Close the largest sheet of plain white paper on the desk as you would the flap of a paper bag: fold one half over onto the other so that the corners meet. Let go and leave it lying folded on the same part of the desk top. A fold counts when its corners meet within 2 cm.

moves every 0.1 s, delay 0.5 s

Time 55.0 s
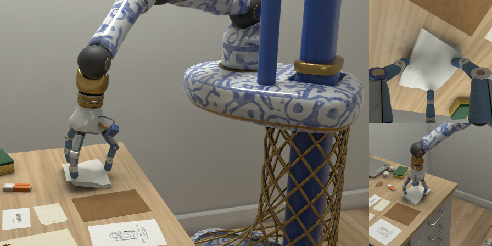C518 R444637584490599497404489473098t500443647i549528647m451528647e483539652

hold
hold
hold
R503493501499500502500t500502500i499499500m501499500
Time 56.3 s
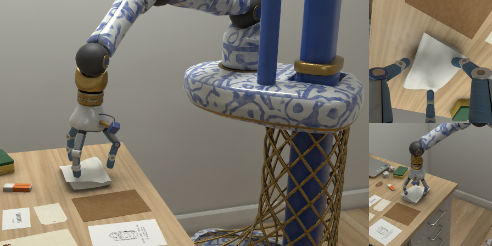C518 R446635584493600498404493472095t500446647i548528647m452528647e483538652

R497499491t500505500i496497500m504497500
R497499491499500502500t500505500i496497500m504497500
R497499491499500503500t500505500i496497500m504497500
R498499492t500505500i496498500m504498500
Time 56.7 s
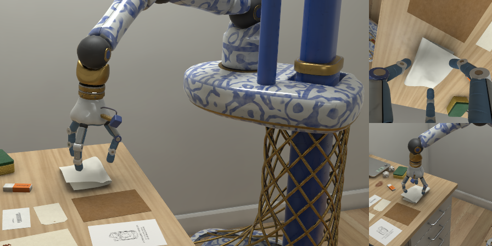C518 R446631581492600498405492471086t500448647i544525647m456525647e485538650

R498499495500499501500t500502499m503499499
Rt500502499i497499499m503499499
Rt500501500i499500500m501500500
hold
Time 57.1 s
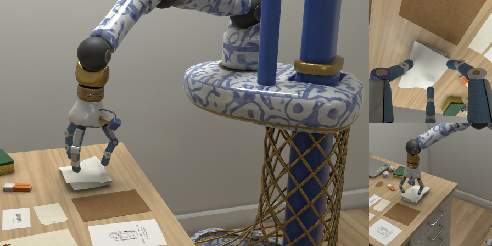C518 R445631577489599496405488470075t500453647i539522647m461522647e486540648

R501500500500501501500t500500501i502501500m498501500
R501502499501504505500t500499500
R502503498503506508500i502501500m498501500
R503504496504507510500
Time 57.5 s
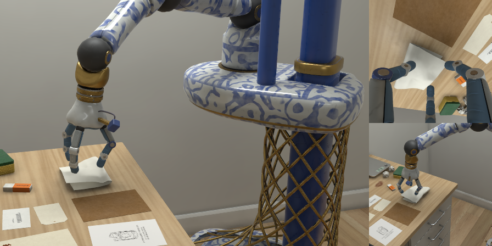C518 R444630575487599496406487469067t500458646i535520647m465520646e487542646

R503504496505508512500t500499500
R503504496505507512500
R503504496504507512500m499500500
R502505497504505510500e512510488
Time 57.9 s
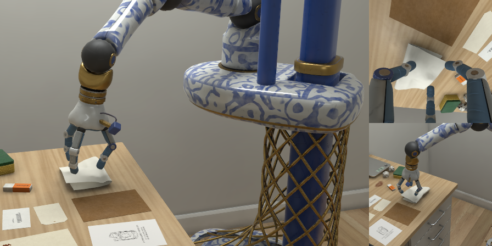C518 R444631574482598498405482473068t500458647i536521647m464521646e488541645

R501507498503503509500t500499500i501501500
R502509500503503508500
R503508500503502507500
R501505500502501504500i501500500
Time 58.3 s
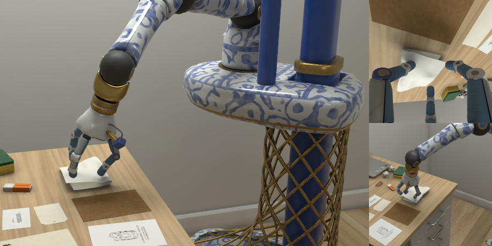C518 R445633573466594507407467482070t500457647i537522647m463522647e496542638

hold
hold
hold
hold
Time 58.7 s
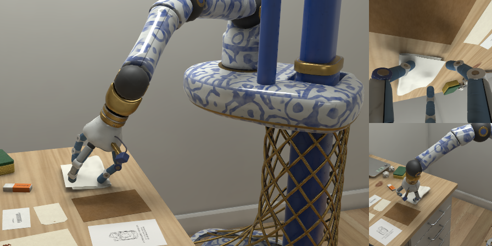C518 R446636573454588514411456485071t500456647i538522647m462522647e501546633

Rt500499500
R500500500500501500500t500501500i498499500m502499500
R501501500501502499500t500502500
R501502500502502498500i498499500m502499500
R501502501502503497500t500502500i498499500m502499500
R501502501502503497500t500501500i497499500m502499500
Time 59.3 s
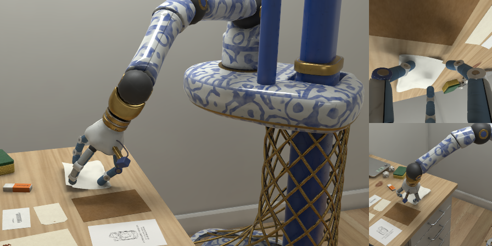C518 R446637573452587515412454485071t500456646i538522647m462522647e502548632

R502502500502503497500t500501500i497499500m502499500
R501502500502504497500t500501500i498498499m503499499
R501502500502504496500t500501500i498498499
R501502501502503496500t500501500m502499500
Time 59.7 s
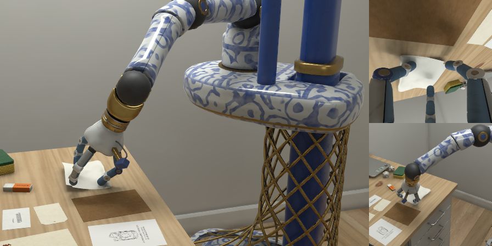C518 R446638573455587518411457487067t500459646i537521647m464521647e503551632

R501501501
Rt500501500i499500500m501499500
Ri499499500m501499500
Rm501499500
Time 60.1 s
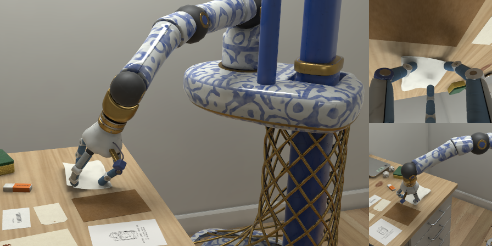C518 R446638573461589523408462491062t500461646i534519646m466520646e504559630

Ri499499500m501499500
Rt500501500i499500500m501499500
R498500499498499499500e492483504
R497501501494498498500t500500501m500501500
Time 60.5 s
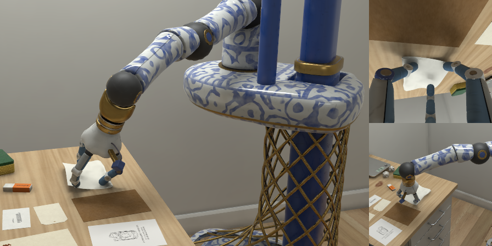C518 R447639573464590525407464492058t500463646i532518646m468518646e507569629

R498501503491497497500t500498501i501501501m499501501
R500501504489497496500m498501501
R500502504488497494500
R499503503488497493500
R498503503488497493500t500496501
R498503502488497493500t500495501
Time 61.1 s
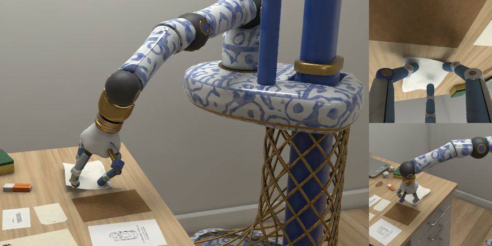C518 R446639573464591521407465492056t500465646i532518646m469518646e502560631

R498504502489497493500
R498504502489497493500i499499500m501500500
R499505502488498493500
R501505503489498494500t500495502
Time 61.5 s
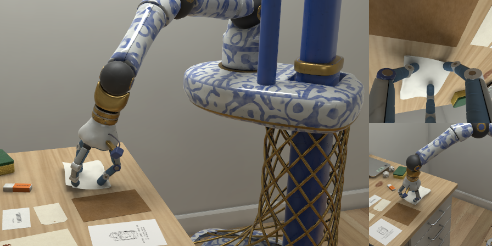C518 R446640574472596503404472493057t500465646i533519647m468519647e493544639

R506504505t500494502
R512504508498499500500m500499500
R518504511t500493502
R520504514
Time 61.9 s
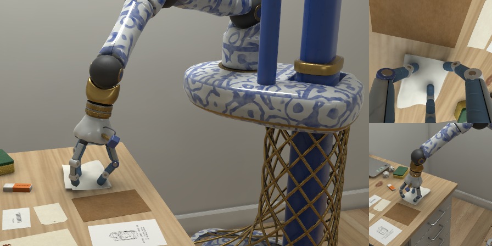C518 R446640574483597486402482493058t500465646i533519647m467519647e486540649

R517504512t500492502m498499500
R512504508503501501500m498499500
R507503504508502504500t500492502
R503502500513503507500t500491502
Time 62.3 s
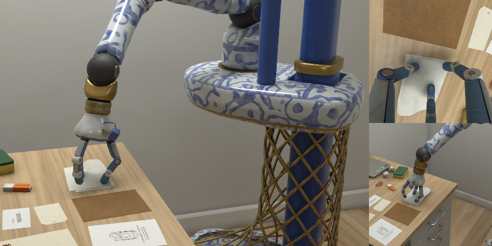C518 R449640576488596475401486493056t500465646i532518647m469519647e482536655

R502501498514503508500m501500500e519506473
R502501498512503508500
R501502499507502505500t500491501
hold
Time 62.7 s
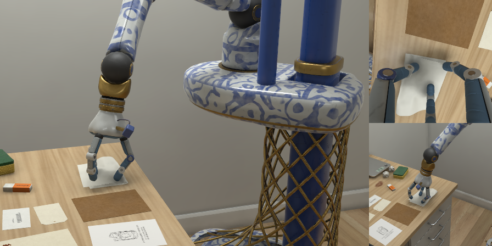C518 R456640581488596476401486493056t500465646i532518647m468518647e484529656

hold
hold
R499504499506500497500t500496501
R499505498512499493500
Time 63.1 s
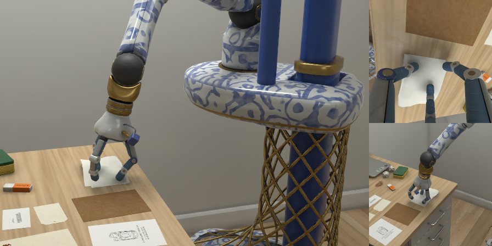C518 R456640581477597493403477495057t500464647i532518647m468518647e492529647

R499506497514499491500t500498501i498499500m502499500
R499506498514500490500t500499500i497499499m503499499
R500505500509501493500t500499500i498499499m502499499
R501504501503502498500i502501500m498501500
